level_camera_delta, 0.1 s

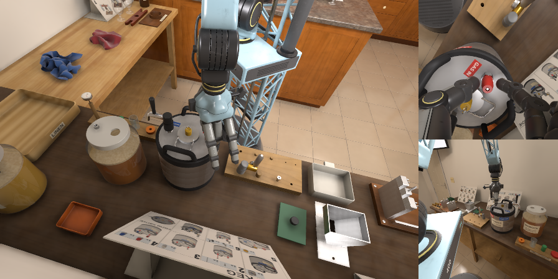R 35 519 427, 0 100 -1, 37 -1 -93, 28, tips 0 -27 176, 30 121 160, 0 24 178, -30 121 160. Base. Camera 763, 5 79 61, 100 -7 0

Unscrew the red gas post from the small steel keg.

R500500501501529500480t500511498i500502498m500487497r500502498 B500500500
